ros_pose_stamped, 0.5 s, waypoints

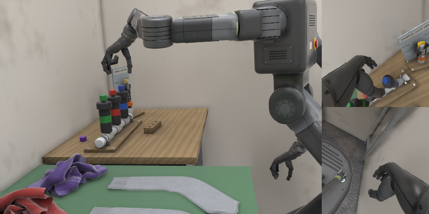R 59 -280 477, 0 0 -100, 100 0 0, 40, tips 15 20 124, 21 74 126, 4 75 125, -12 75 122, -28 77 109. L 605 201 1044, 0 0 -100, -96 -28 0, 73, tips 15 -2 124, 23 -89 126, 6 -89 125, -10 -41 66, -21 -39 60. Base. Camera -282 1353 1180, 51 -84 -20, -86 -51 -6
right_pose: {position: {x: 0.0592, y: -0.2801, z: 0.4773}, orientation: {x: 0.707, y: 0.707, z: 0.002, w: 0.001}}
right_gripper: {position: 0.0396}
right_thumb: {thumb_x: 0.0150, thumb_y: 0.0198, thumb_z: 0.1244}
right_index: {index_x: 0.0210, index_y: 0.0744, index_z: 0.1256}
right_middle: {middle_x: 0.0041, middle_y: 0.0745, middle_z: 0.1253}
right_ring: {ring_x: -0.0124, ring_y: 0.0749, ring_z: 0.1218}
right_little: {little_x: -0.0277, little_y: 0.0769, little_z: 0.1092}
left_pose: {position: {x: 0.6049, y: 0.2008, z: 1.0436}, orientation: {x: -0.799, y: 0.602, z: -0.001, w: 0.001}}
left_gripper: {position: 0.0728}
left_thumb: {thumb_x: 0.0155, thumb_y: -0.0016, thumb_z: 0.1243}
left_index: {index_x: 0.0235, index_y: -0.0894, index_z: 0.1256}
left_middle: {middle_x: 0.0060, middle_y: -0.0894, middle_z: 0.1250}
left_ring: {ring_x: -0.0100, ring_y: -0.0407, ring_z: 0.0656}
left_little: {little_x: -0.0212, little_y: -0.0395, little_z: 0.0596}
base: {forward: 0.0000, left: 0.0000, turn_left: 0.000}

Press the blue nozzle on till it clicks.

right_pose: {position: {x: 0.0593, y: -0.2803, z: 0.4770}, orientation: {x: 0.707, y: 0.707, z: 0.002, w: 0.000}}
right_gripper: {position: 0.0397}
right_thumb: {thumb_x: 0.0151, thumb_y: 0.0195, thumb_z: 0.1244}
right_index: {index_x: 0.0210, index_y: 0.0745, index_z: 0.1256}
right_ring: {ring_x: -0.0125, ring_y: 0.0747, ring_z: 0.1217}
right_little: {little_x: -0.0276, little_y: 0.0768, little_z: 0.1092}
left_pose: {position: {x: 0.5588, y: 0.1854, z: 1.1044}, orientation: {x: -0.798, y: 0.602, z: 0.001, w: 0.000}}
left_gripper: {position: 0.0706}
left_thumb: {thumb_x: 0.0153, thumb_y: -0.0040, thumb_z: 0.1241}
left_index: {index_x: 0.0234, index_y: -0.0896, index_z: 0.1256}
left_middle: {middle_x: 0.0059, middle_y: -0.0895, middle_z: 0.1249}
left_ring: {ring_x: -0.0101, ring_y: -0.0407, ring_z: 0.0653}
left_little: {little_x: -0.0208, little_y: -0.0395, little_z: 0.0596}
